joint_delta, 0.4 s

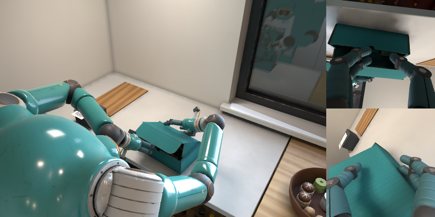R joints 55 15 -11 61 75 -74 69, 595 9 98, 13 84 -53, 64 -47 -60, 77, tips 0 -47 145, 12 46 146, -12 46 146. L joints 76 36 -84 131 23 -101 19, 406 33 111, 70 -5 -71, 1 100 -6, 36, tips 0 27 145, 12 -26 147, -12 -26 147. Torso joints 475. Base. Camera -226 -480 847, 69 46 -56, 56 -83 1

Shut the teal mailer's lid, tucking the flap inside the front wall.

R499499500497500501498499t500500500i500500500m500499500 L546519624491724492490501t500500500i500500500m500499500
